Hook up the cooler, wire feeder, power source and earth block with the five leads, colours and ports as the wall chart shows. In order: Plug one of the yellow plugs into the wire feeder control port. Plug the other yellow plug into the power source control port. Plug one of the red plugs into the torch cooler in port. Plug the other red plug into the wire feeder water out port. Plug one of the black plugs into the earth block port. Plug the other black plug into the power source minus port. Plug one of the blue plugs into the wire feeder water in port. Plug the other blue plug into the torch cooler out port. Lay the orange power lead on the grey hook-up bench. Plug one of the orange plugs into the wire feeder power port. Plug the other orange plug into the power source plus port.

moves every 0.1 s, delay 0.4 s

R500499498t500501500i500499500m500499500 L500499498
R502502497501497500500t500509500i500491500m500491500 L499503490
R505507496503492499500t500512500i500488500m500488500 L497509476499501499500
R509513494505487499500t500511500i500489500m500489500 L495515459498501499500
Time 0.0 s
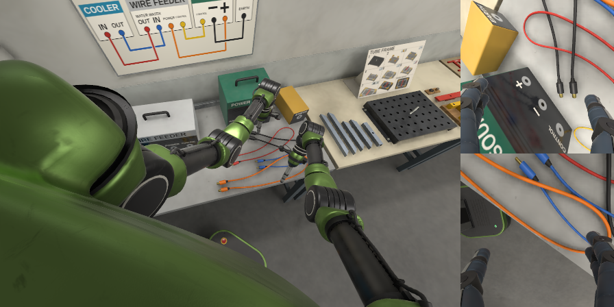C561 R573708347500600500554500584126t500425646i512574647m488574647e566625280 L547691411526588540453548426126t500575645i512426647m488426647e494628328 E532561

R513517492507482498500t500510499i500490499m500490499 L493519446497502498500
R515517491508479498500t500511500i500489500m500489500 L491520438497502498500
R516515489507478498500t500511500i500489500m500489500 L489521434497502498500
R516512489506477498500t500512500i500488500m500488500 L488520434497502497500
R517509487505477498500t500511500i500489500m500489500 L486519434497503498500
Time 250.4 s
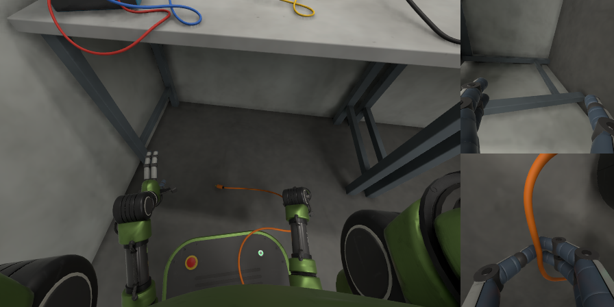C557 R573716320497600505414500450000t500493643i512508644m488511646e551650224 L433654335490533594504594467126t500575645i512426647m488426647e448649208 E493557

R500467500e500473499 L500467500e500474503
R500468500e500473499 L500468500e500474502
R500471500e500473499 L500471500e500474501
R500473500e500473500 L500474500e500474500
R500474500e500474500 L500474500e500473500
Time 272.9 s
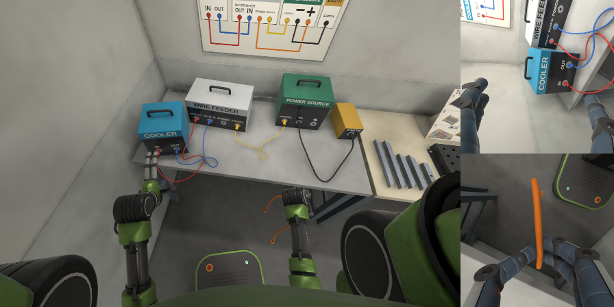C557 R573717320497600505414500450000t500494642i512509645m488510646e551649224 L433654335490533594504594467126t500575645i512426647m488426647e448648207 E493557

hold
hold
hold
hold
hold
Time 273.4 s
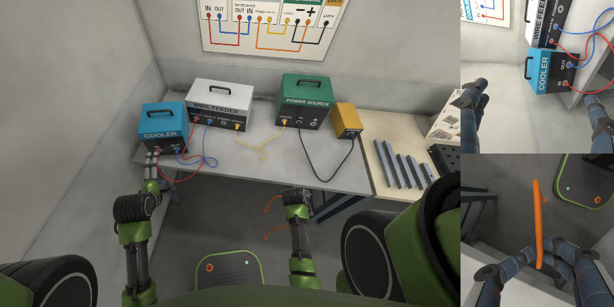C557 R573717320497600505414500450000t500494642i512509645m488510646e551649224 L433654335490533594504594467126t500575645i512426647m488426647e448648207 E493557

hold
hold
hold
hold
hold
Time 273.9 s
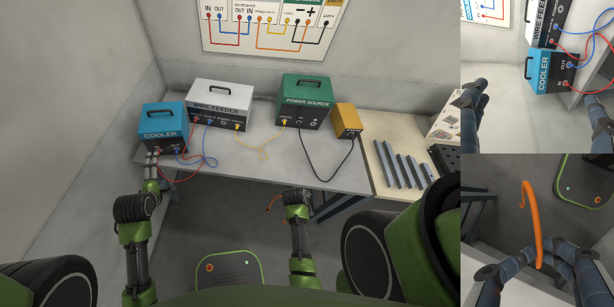C557 R573717320497600505414500450000t500494642i512509645m488510646e551649224 L433654335490533594504594467126t500575645i512426647m488426647e448648207 E493557

hold
hold
hold
hold
hold
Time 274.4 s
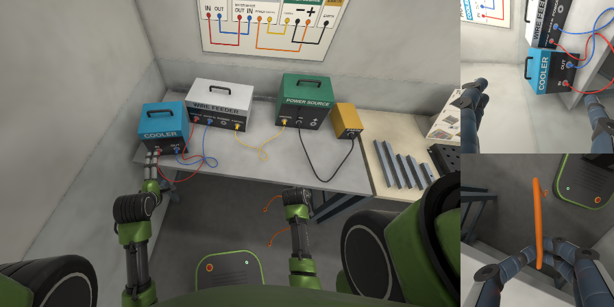C557 R573717320497600505414500450000t500494642i512509645m488510646e551649224 L433654335490533594504594467126t500575645i512426647m488426647e448648207 E493557

hold
hold
hold
hold
hold
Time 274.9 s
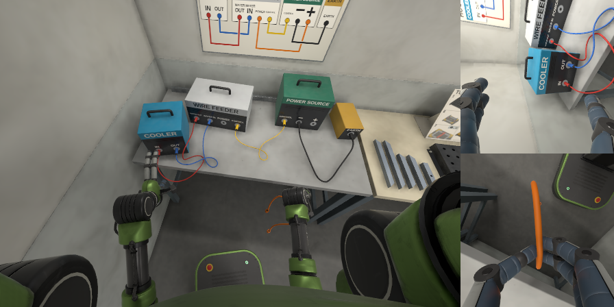C557 R573717320497600505414500450000t500494642i512509645m488510646e551649224 L433654335490533594504594467126t500575645i512426647m488426647e448648207 E493557

hold
hold
hold
hold
hold
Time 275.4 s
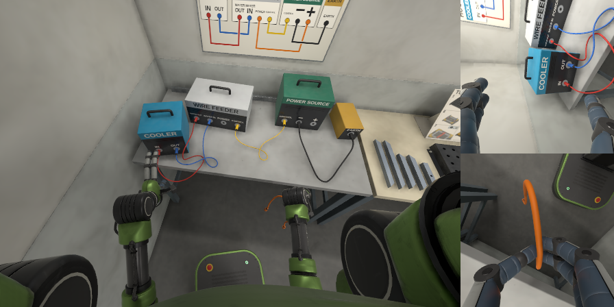C557 R573717320497600505414500450000t500494642i512509645m488510646e551649224 L433654335490533594504594467126t500575645i512426647m488426647e448648207 E493557

hold
hold
hold
hold
hold
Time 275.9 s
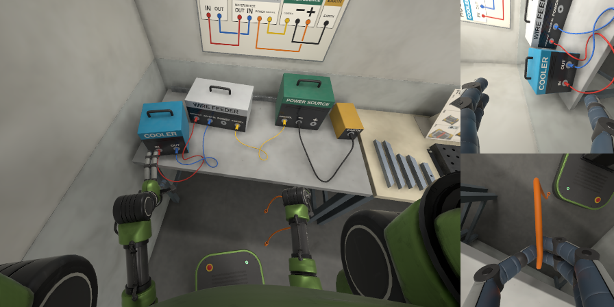C557 R573717320497600505414500450000t500494642i512509645m488510646e551649224 L433654335490533594504594467126t500575645i512426647m488426647e448648207 E493557

hold
hold
hold
hold
hold
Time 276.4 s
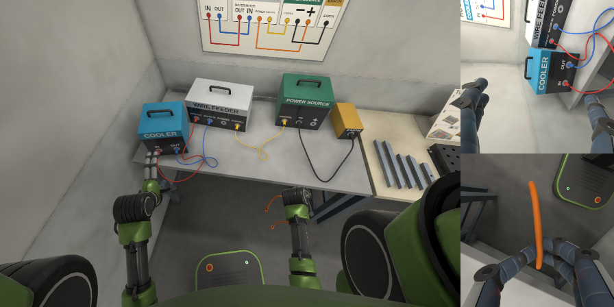C557 R573717320497600505414500450000t500494642i512509645m488510646e551649224 L433654335490533594504594467126t500575645i512426647m488426647e448648207 E493557

hold
hold
hold
hold
hold
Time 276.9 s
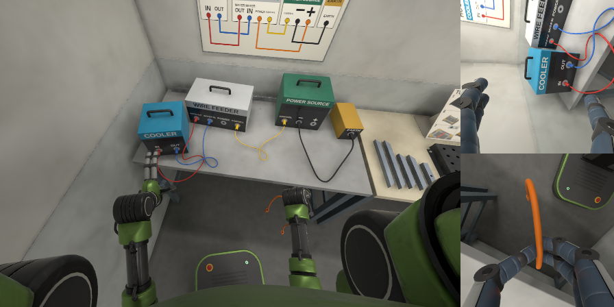C557 R573717320497600505414500450000t500494642i512509645m488510646e551649224 L433654335490533594504594467126t500575645i512426647m488426647e448648207 E493557

hold
hold
hold
hold
hold
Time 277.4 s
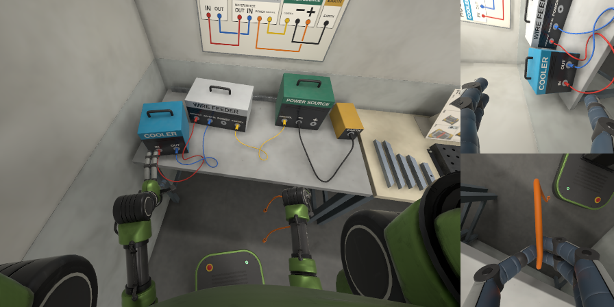C557 R573717320497600505414500450000t500494642i512509645m488510646e551649224 L433654335490533594504594467126t500575645i512426647m488426647e448648207 E493557

hold
hold
hold
hold
hold
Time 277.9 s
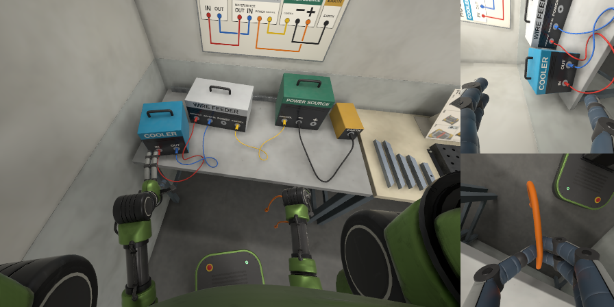C557 R573717320497600505414500450000t500494642i512509645m488510646e551649224 L433654335490533594504594467126t500575645i512426647m488426647e448648207 E493557

hold
hold
hold
hold
hold
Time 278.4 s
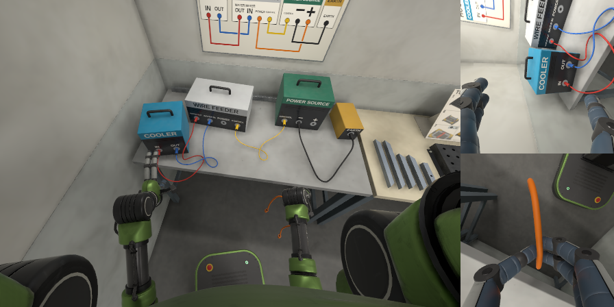C557 R573717320497600505414500450000t500494642i512509645m488510646e551649224 L433654335490533594504594467126t500575645i512426647m488426647e448648207 E493557

hold
hold
hold
hold
hold
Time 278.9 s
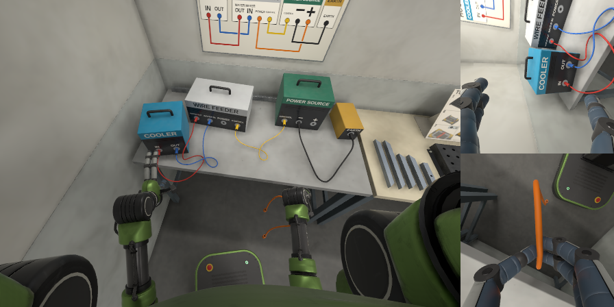C557 R573717320497600505414500450000t500494642i512509645m488510646e551649224 L433654335490533594504594467126t500575645i512426647m488426647e448648207 E493557

hold
hold
hold
hold
hold
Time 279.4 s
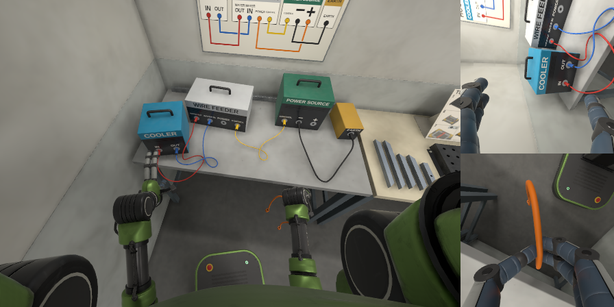C557 R573717320497600505414500450000t500494642i512509645m488510646e551649224 L433654335490533594504594467126t500575645i512426647m488426647e448648207 E493557

hold
hold
hold
hold
hold
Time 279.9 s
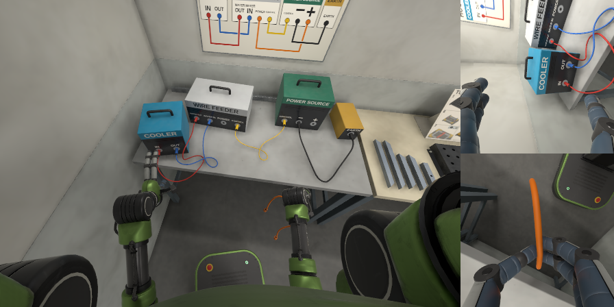C557 R573717320497600505414500450000t500494642i512509645m488510646e551649224 L433654335490533594504594467126t500575645i512426647m488426647e448648207 E493557

hold
hold
hold
hold
hold
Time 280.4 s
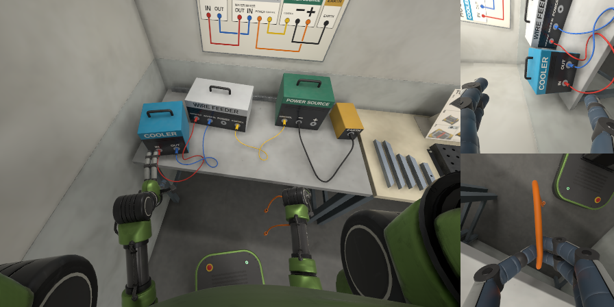C557 R573717320497600505414500450000t500494642i512509645m488510646e551649224 L433654335490533594504594467126t500575645i512426647m488426647e448648207 E493557

hold
hold
hold
hold
hold
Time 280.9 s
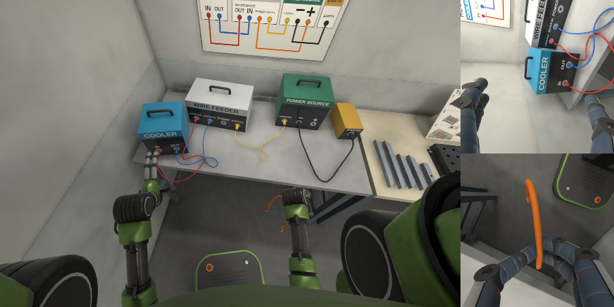C557 R573717320497600505414500450000t500494642i512509645m488510646e551649224 L433654335490533594504594467126t500575645i512426647m488426647e448648207 E493557

hold
hold
hold
hold
hold
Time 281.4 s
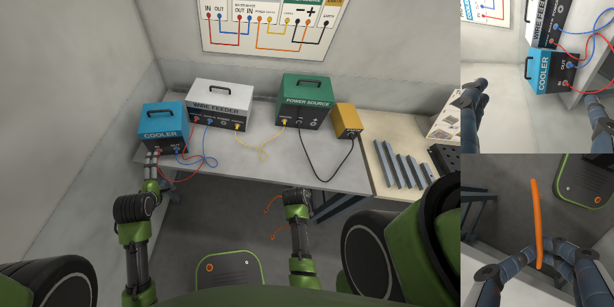C557 R573717320497600505414500450000t500494642i512509645m488510646e551649224 L433654335490533594504594467126t500575645i512426647m488426647e448648207 E493557

hold
hold
hold
hold
hold
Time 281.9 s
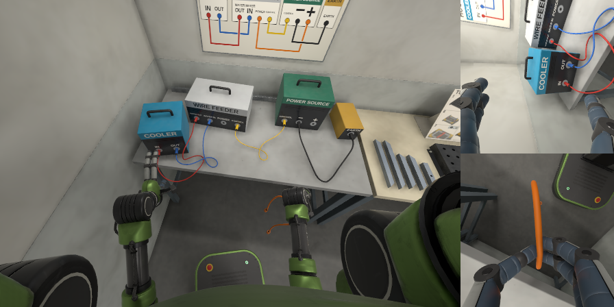C557 R573717320497600505414500450000t500494642i512509645m488510646e551649224 L433654335490533594504594467126t500575645i512426647m488426647e448648207 E493557

hold
hold
hold
hold
hold
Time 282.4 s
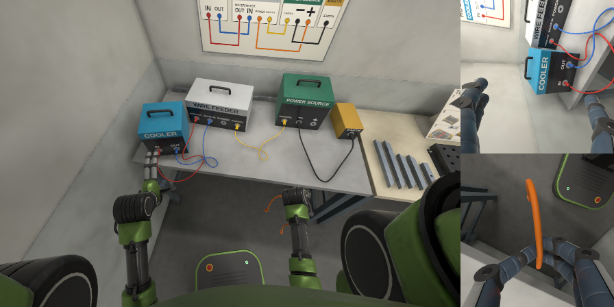C557 R573717320497600505414500450000t500494642i512509645m488510646e551649224 L433654335490533594504594467126t500575645i512426647m488426647e448648207 E493557

hold
hold
hold
hold
hold
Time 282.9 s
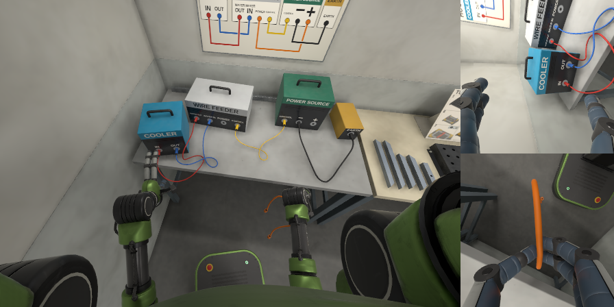C557 R573717320497600505414500450000t500494642i512509645m488510646e551649224 L433654335490533594504594467126t500575645i512426647m488426647e448648207 E493557

hold
hold
hold
hold
hold
